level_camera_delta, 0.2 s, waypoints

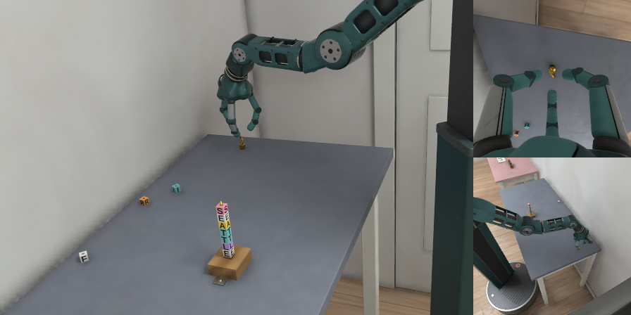R -62 579 1392, 0 100 0, 68 0 -73, 40, tips 0 -28 152, 24 14 152, -25 14 152. Camera 644, -5 43 90, 99 12 0

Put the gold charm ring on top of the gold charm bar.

R500510500500500500492t500504500i496498500m504497500
